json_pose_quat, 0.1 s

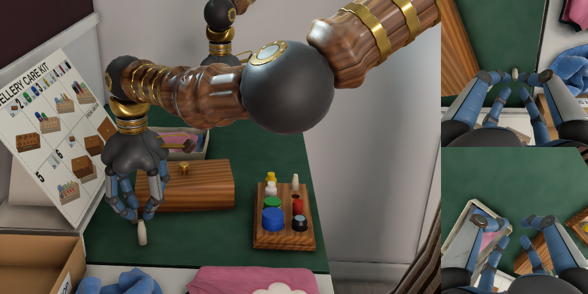R 556 -300 134, 0 0 -100, 9 100 0, 43, tips 0 -31 179, 30 0 179, 0 31 179, -31 0 179. L 705 103 93, 0 0 -100, -71 71 0, 30, tips 0 25 179, 24 0 179, 0 -24 179, -24 0 179. Base. Camera 491 952 652, 5 -90 -44, -100 -5 -1
{"right": {"position": [0.556, -0.300, 0.134], "rotation": [0.001, -0.046, -0.999, 0.000], "gripper": 0.043, "thumb": [0.000, -0.031, 0.179], "index": [0.030, 0.000, 0.179], "middle": [0.000, 0.031, 0.179], "ring": [-0.031, 0.000, 0.179]}, "left": {"position": [0.705, 0.103, 0.093], "rotation": [0.002, 0.383, -0.924, -0.001], "gripper": 0.030, "thumb": [0.000, 0.025, 0.179], "index": [0.024, 0.000, 0.179], "middle": [0.000, -0.024, 0.179], "ring": [-0.024, 0.000, 0.179]}, "base": [0.000, 0.000, 0.000]}

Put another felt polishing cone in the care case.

{"right": {"middle": [0.000, 0.032, 0.179]}, "left": {"position": [0.709, 0.105, 0.085], "rotation": [-0.001, 0.383, -0.924, 0.000], "index": [0.024, 0.000, 0.178], "middle": [0.000, -0.025, 0.179], "ring": [-0.025, 0.000, 0.179]}}
